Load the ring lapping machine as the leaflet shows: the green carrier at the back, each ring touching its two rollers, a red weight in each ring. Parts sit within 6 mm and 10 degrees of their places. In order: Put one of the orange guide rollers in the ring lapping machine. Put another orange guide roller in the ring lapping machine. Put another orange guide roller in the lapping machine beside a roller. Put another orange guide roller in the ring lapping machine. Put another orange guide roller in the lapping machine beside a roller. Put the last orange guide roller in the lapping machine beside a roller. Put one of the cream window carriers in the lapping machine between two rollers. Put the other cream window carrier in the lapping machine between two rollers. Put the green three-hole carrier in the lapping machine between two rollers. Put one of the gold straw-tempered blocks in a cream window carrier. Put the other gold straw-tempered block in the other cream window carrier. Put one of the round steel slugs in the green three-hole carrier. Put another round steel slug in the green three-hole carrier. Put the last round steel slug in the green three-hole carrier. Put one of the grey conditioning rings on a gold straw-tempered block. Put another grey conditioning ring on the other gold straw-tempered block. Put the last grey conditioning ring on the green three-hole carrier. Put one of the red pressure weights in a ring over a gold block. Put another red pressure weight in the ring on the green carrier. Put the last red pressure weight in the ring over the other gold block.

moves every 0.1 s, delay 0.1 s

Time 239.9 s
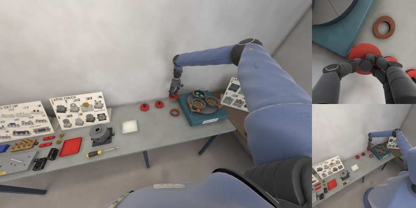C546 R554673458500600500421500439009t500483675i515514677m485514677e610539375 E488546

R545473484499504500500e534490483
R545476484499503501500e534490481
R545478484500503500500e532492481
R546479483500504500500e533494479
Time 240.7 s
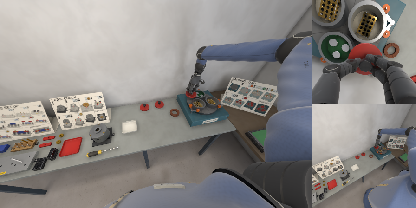C546 R593656445500600500414500448009t500483675i515514677m485514677e643530355 E488546

R548487483500503500500e525500478
R548489483500504499500e524503478
R547492483500504499500e523505478
R547495483500504500500e520505480
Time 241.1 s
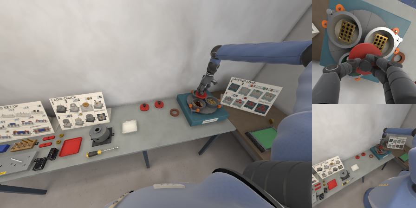C546 R615653438500600500412500453009t500483675i515514677m485514677e656530343 E488546

R546500483500503500500e518507481
R542504485500503500500e516508482
R531509488500503500500e510509489
R518509492500502500500e502508499
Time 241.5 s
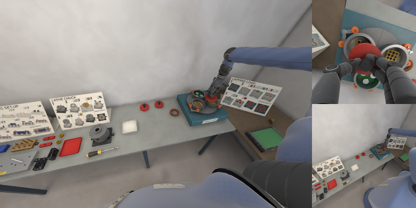C546 R635655431500600500409500458009t500483675i515514677m485514677e666532332 E488546

R507503496e499505502
R501497498e497501504
hold
hold
